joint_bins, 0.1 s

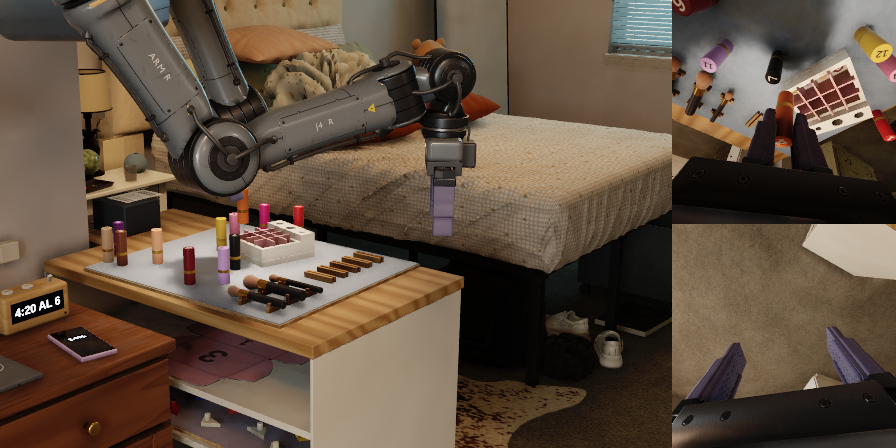R joints 24 -9 -33 83 18 -109 17, 500 7 1078, 0 0 -100, 0 100 0, 94. L joints 24 -2 114 103 -20 -102 -99, 112 590 966, 34 -4 -94, 9 100 -1, 22. Torso joints 731. Base. Camera 423 -1424 1460, -5 96 -27, 100 5 0

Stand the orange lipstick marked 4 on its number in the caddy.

128 128 128 128 128 128 128 255 127 132 117 119 131 132 138 37 128 128 128 128
